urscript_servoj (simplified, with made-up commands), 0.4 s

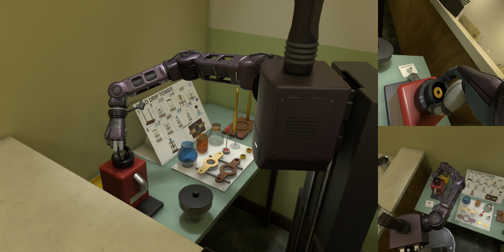R joints 81 45 -100 66 130 -65 -86, 530 -206 251, 0 0 -100, -4 100 0, 51, tips 12 8 104, 20 71 105, 5 71 105, -8 35 47, -18 35 43. Torso joints 782. Base. Camera 241 658 860, 6 -86 -50, -100 -7 0
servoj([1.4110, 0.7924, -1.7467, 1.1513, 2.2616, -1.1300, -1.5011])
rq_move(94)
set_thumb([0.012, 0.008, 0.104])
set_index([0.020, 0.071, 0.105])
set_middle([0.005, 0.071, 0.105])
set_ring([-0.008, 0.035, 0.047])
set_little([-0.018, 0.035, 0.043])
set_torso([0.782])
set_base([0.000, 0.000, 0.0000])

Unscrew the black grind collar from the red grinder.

servoj([1.5033, 0.5840, -2.0095, 0.8616, 2.4747, -1.4104, -2.0168])
rq_move(141)
set_thumb([0.015, 0.032, 0.100])
set_index([0.019, 0.059, 0.104])
set_middle([0.005, 0.060, 0.103])
set_ring([-0.009, 0.036, 0.047])
set_little([-0.018, 0.034, 0.044])
set_torso([0.783])
set_base([0.000, 0.000, -0.0002])
